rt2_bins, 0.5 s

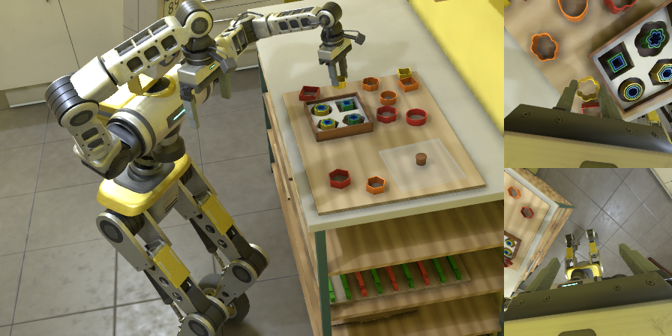R 315 -131 417, 0 0 -100, 0 -100 0, 110. L 275 543 87, 12 -1 -99, -10 -100 -1, 40. Base. Camera 1130 -1105 1247, -47 63 -62, 85 52 -11

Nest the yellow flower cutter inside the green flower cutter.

0 128 128 128 128 128 128 0 193 54 127 129 129 89 168 128 128 128
